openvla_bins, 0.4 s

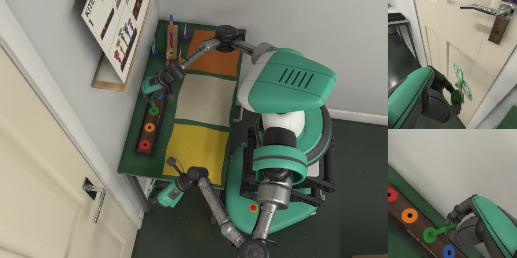R -178 -128 1619, -3 41 91, -100 0 -4, 4, tips 15 36 124, 24 54 125, 6 56 125, -10 41 60, -22 40 54. L -150 246 1457, -53 9 85, 49 -78 39, 11, tips 15 -29 124, 15 -65 125, 6 -45 62, -10 -43 56, -22 -42 51. Base. Camera 2293, -2 -45 -89

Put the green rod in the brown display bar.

128 130 132 128 128 128 0 129 129 128 128 128 128 128 128 128 128 128 128 128 128 128 128 128 128 128 128 128 0 128 128 128 128 128 128 128 128 128 128 128 128 128 128 128 128 128 128
